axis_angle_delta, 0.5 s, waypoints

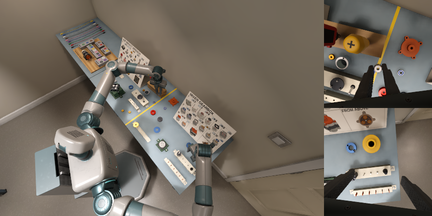R 602 -240 152, 0 0 -100, 0 -100 0, 128. L 627 379 114, 1 1 -100, 67 -74 0, 23. Base. Camera 345 -317 1173, 20 45 -87, 91 -42 -1

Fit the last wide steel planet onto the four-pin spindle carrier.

right position: 0.0 0.0 0.0; rotation: -0.53 -0.84 0.13 0.1
left position: -18.5 3.3 1.7; rotation: -0.03 0.02 1.00 27.0; gripper: 0.0
base: 0.0 0.0 0.0
